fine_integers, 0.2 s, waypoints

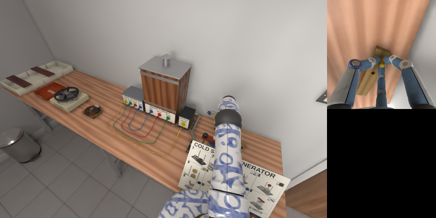R 682 -207 840, 10 -10 -99, 63 -77 14, 11, tips 0 -13 145, 11 6 146, -13 7 146. Base. Camera 23 156 1609, 73 4 -69, 6 -100 0
68209,-20672,84049,28404,10158,901,1064,0,-1262,14538,1094,641,14598,-1276,721,14589,0,0,0

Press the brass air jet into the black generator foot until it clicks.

68215,-20679,84070,28400,10157,904,2895,0,1517,12566,-2362,-1357,11445,2186,-1269,11542,0,1,0
